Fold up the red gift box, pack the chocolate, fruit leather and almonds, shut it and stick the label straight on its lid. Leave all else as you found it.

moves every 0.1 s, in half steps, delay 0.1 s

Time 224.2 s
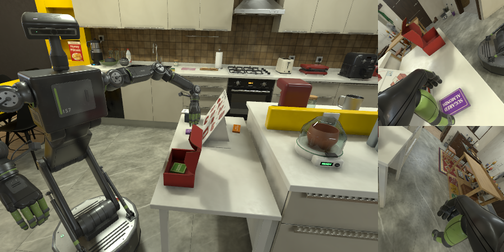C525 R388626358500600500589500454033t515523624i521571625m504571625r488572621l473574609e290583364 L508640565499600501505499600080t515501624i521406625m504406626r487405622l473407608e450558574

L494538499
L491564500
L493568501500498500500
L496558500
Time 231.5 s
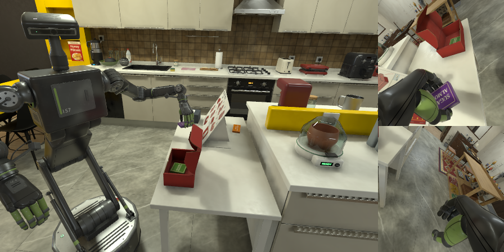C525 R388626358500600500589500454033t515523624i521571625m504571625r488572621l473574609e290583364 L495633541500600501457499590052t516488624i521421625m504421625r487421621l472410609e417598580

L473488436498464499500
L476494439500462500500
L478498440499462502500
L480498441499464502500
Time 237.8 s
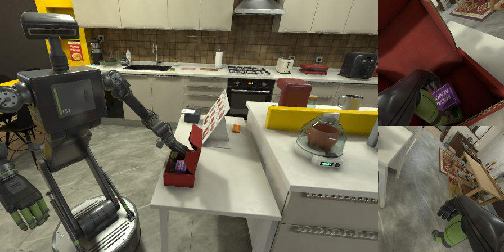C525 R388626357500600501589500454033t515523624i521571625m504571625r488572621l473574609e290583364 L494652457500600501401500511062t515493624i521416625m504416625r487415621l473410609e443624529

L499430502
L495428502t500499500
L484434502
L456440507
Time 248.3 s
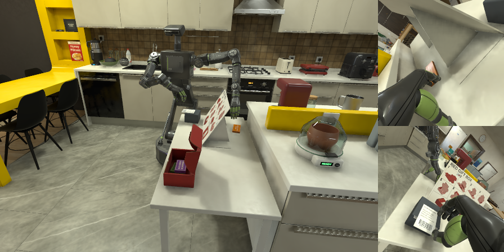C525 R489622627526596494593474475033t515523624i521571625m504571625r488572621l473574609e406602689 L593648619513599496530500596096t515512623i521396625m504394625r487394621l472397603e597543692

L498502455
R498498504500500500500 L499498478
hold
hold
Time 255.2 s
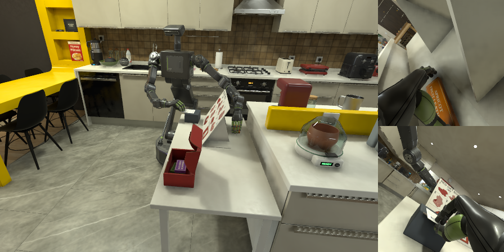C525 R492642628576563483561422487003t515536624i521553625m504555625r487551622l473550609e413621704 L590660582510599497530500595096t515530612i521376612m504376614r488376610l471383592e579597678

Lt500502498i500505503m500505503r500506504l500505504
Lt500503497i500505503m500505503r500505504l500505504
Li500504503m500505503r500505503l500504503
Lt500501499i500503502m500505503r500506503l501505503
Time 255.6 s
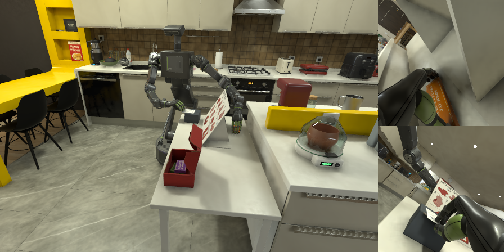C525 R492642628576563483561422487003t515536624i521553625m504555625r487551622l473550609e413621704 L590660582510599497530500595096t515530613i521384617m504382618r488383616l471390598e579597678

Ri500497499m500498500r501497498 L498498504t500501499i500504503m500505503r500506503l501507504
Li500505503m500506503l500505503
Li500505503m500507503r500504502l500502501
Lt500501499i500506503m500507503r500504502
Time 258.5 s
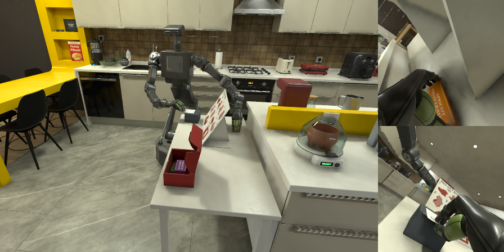C525 R492641628576563483561422486003t516537624i521553625m504555626r488553622l473550609e413621704 L590657584510599497530500595096t515527614i521398625m504394625r487399621l473402606e581596680

L500484524t500495502i500503501r500501500
L498490514t500495503i500503501m500502500l499499500
Lt500495503i500503501
L499498502t500496502i500503501m500501500r500501500
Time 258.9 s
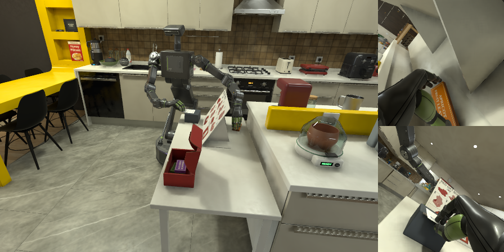C525 R492641628576563483561422486003t516537624i521553625m504555626r488553622l473550609e413621704 L590655588510599497530500595096t515522617i521402627m504397626r487401622l472402606e587594686

Lt500496501m500501500r500502500
Lt500499500i500501500l500499500
R499498502500500500500 Lt500504498i500498499m500499500
Lt500504498r500499500
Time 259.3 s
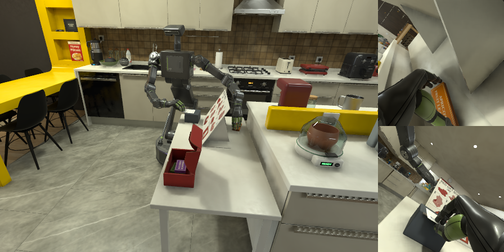C525 R492641628576563483561422486002t516537624i521553625m504555626r488553622l473550609e413621704 L590655588510599497530500595096t515519618i521404627m504398626r487402622l472401605e586594685

Lt500502499i500499500
Lt500499501m500501500r501500500
Lt500497501i500502500r500501500
Rt499505498 Lt500497501i500503500
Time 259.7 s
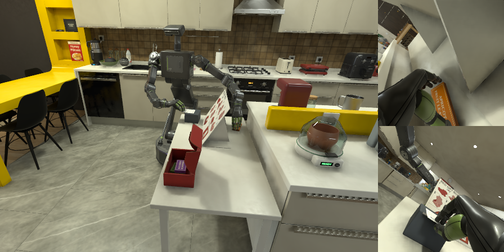C525 R492641628576563483561422486002t516537624i521553626m504555626r488553622l473550609e413621704 L590655588510599497530500595096t515521617i521403627m504398626r488402622l472402606e586594685

Lt500507497i500497499m500503500r500503500l500504502
Lt500506497i500500499m500504500r500505500l500505502
Lm500504500r500505500l500505502
Li500502499m500504499r500505500l500503501
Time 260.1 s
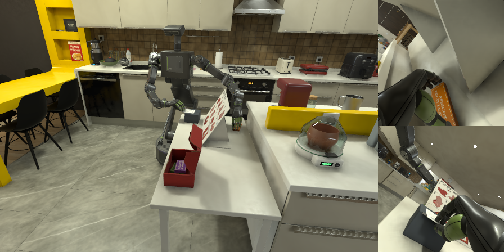C525 R492641628576563483561422486002t515537624i521553626m504555626r488553622l473550609e413621704 L590655588510599497530500595096t515526615i521403626m504401626r488406622l472407608e586594685

Li500503500m500504500r500505500l500508501
Li500504500m500505500r500505500l500508501
Lt500505497i500505500m500505500r500505500l500506500
Lm500505500r500505500l500505500
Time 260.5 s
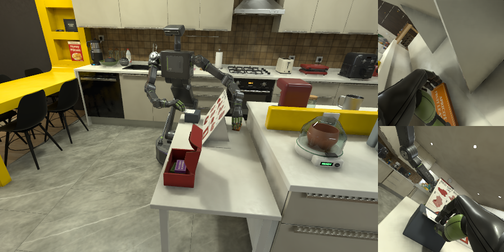C525 R492641628576563483561422486002t515537624i521553626m504555626r488553622l473550609e413621704 L590655588510599497530500595096t515526615i521407625m504407625r488413622l473416609e586594685

Li500505500m500505500r500505500l500505500
Li500505500m500505500r500505500l500506500
Li500505500m500505500r500505500l500506500
Li500505500m500505500r500505500l500505500
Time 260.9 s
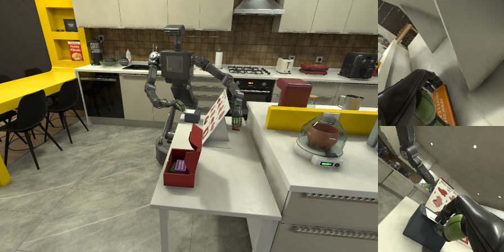C525 R492641628576563483561422486002t515537624i521553626m504555626r488553622l473550609e413621704 L590655588510599497530500595096t515531612i521413625m504413625r488419622l473423609e586594685

Lt500501499i500505500m500505500r500505500l500505500
Li500505500m500505500r500505500l500505500
Li500505500m500505500r500505500l500505500
Li500505500m500505500r500505500l500505500
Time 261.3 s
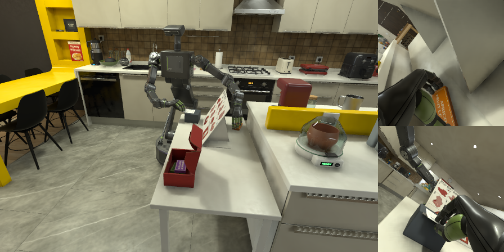C525 R492641628576563483561422486002t515537624i521553626m504555626r488553622l473550609e413621704 L590655588510599497530500595096t515532611i521420625m504419625r488426622l473430609e586594685

Li501505500m500505500r500505500l500505500
Li501505500m500505500r500505500l500505500
Li500505500m500505500r500505500l500505500
Li500505500m500505500r500505500l500505500
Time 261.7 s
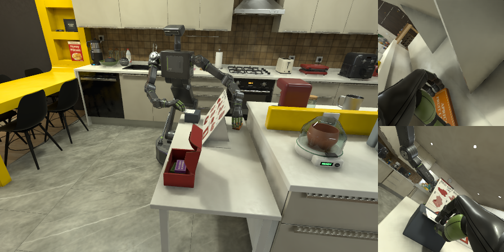C525 R492641628576563483561422486002t515537624i521553626m504555626r488553622l473550609e413621704 L590655588510599497530500595092t515532611i521425625m504425625r488432622l472436609e586594685

Li500505500m500505500r500505500l500505500
Li500505500m500505500r500505500l500505500
Lt500501500i500505500m500505500r500505500l500505500
Li500505500m500506500r500505500l500505500
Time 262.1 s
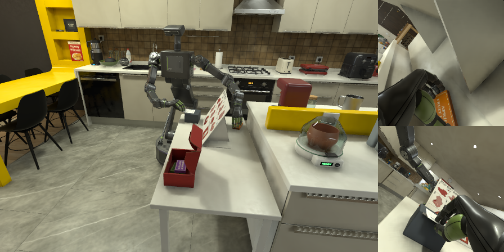C525 R492641628576563483561422486002t515537624i521553626m504555626r488553622l473550609e413621704 L590655588510599497530500595086t515532611i521432625m504431626r488438622l472442609e586594685

Rt498504499m500497499 Li500505500m500506500r500505500l500504500
Li500505500m500501500r500505500
Li500505500r500505500
Li500506500r500505500
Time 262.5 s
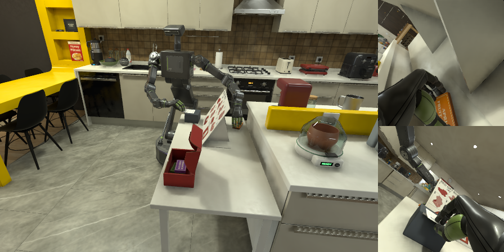C525 R492641628576563483561422486002t515537624i521553625m504555626r488553622l473550609e413621704 L590655588510599497530500595081t515533611i521438626m504435626r488445622l472447609e586594685

Li500506500
Lt500498501i500501499m500501499r500496500l500495500
Lt500494503i500502498m500503499
Lt500493504i500502499m500503499r500497500
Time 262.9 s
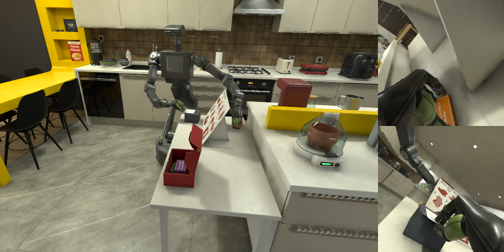C525 R492641628576563483561422486002t515537624i521553625m504555626r488553622l473550609e413621704 L590655588510599497530500595078t515532611i521443625m504435625r488446622l472444609e586594685

Lt500494504i500503500m500503500
Lt500503498i500498501m500500501r500502500l500501500
Lt500501500m500504501r500505500l500505500
Lm500505500
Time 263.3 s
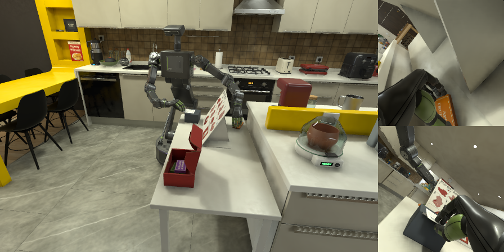C525 R492641628576563483561422486002t515537624i521553625m504555626r488553622l473550609e413621704 L590655588510599497530500595073t515528613i521443625m504438626r488446622l472444609e586594685

Lt500499501m500506500
Lt500499500m500506500
Lt500499500m500501500
Lt500501499m500501499r500499500
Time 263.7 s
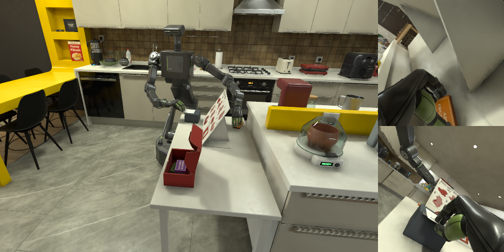C525 R492641628576563483561422486002t515537624i521553625m504555626r488553622l473550609e413621704 L590655588510599497530500595069t515527614i521442625m504445626r488449622l472447609e586594685

Lt499500500i500503499m500501499
Lt500498501i499504498m500503499
Lt500499500i500504500m500504500r500501500
Lt500498501i500501501m500504500
Lt500496502i500501501
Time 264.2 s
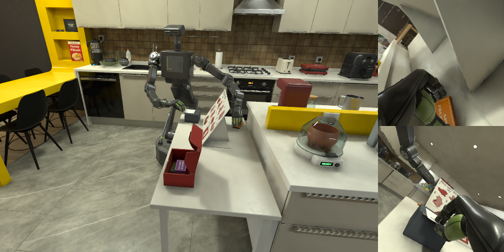C525 R492641628576563483561422486002t515537624i521553625m504555626r488553622l473550609e413621704 L590655588510599497530500595064t515525615i521446625m504447625r488449622l472447609e586594685

Lt500496503i500504500m500502500
Li500504500
Lt500499501
hold
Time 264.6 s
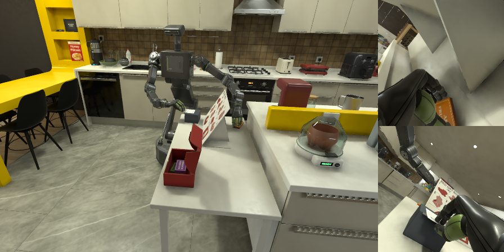C525 R492641628576563483561422486002t515537624i521553625m504555626r488553622l473550609e413621704 L590655588510599497530500595057t515521618i521449625m504449625r488449622l472447609e586594685

hold
Lt500501500
Lt500501499i500502499m500501499
Lt500502499i500500501m500500501
Lt499500500m500500501
Lt500500501
Lt501500500m500500499
Lt500499500
hold
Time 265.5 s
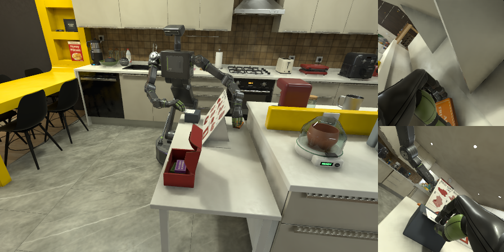C525 R492641628576563483561422486002t515537624i521553625m504555626r488553622l473550609e413621704 L590655588510599497530500595058t516522618i521449625m504450625r488449622l472447609e586594685

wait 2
Lt500501500
Li500501500
Lt500501499i500503499m500501500
Lt501496501i499506498m500502499
Lt501492502i499506497m500503498
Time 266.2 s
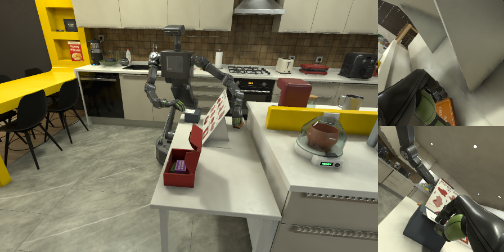C525 R492641628576563483561422486002t515537624i521553625m504555626r488553622l473550609e413621704 L590655588510599497530500595057t515522618i521451625m504450625r488449622l472447609e586594685

Lm500502499
Lt500496501
Lt500498501
L499492502t500500501i501497502m500498501r499497501l499498501
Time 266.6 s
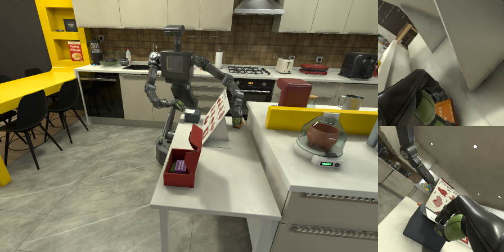C525 R492641628576563483561422486002t515537624i521553625m504555626r488553622l473550609e413621704 L590655588510599497530500595045t516514620i520457622m504452624r488449622l472447609e586594685

L499482502t500505499i502474506m499475505r498476504l495481502
L500476504t499511495i502443501m499442500r498445498l496450493
L505482513500504500500t499513493i501432490m501433489r498440490l498444484
L510492522500506500500i499455488r502460488l504460481
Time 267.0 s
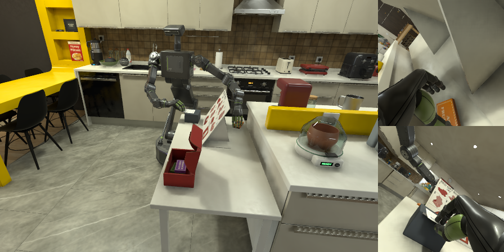C525 R492641628576563483561422486002t515537624i521553626m504555626r488553622l473550609e413621704 L591652588510599497530500595095t515522617i522414628m503410628r485409624l467410608e587593686

L511496524500506500500l502483488
L513496525500508500500i499491494m500494496r502491495l503493493
L513496525500508500500m500498499l501496496
L513496525500508500500
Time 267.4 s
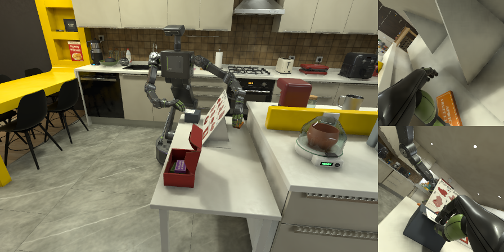C525 R492641628576563483561422486002t515537624i521553625m504555626r488553622l473550609e413621704 L593652593510599496536500593096t515529613i521380615m504378615r487379612l471383592e591591690

L511498524500508500500
L514498523500508500500
L514498523500508500500
L513498525500508500500
